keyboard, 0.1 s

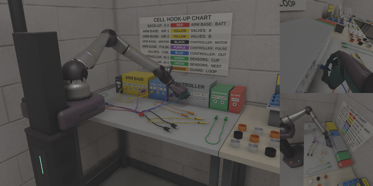R 251 461 1338, 21 92 32, 83 0 -56, 2, tips 18 34 107, 19 58 108, 6 45 62, -11 44 55, -22 42 50. Base. Camera 509, -1 29 96, 100 4 0

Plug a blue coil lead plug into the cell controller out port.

> w1 x2
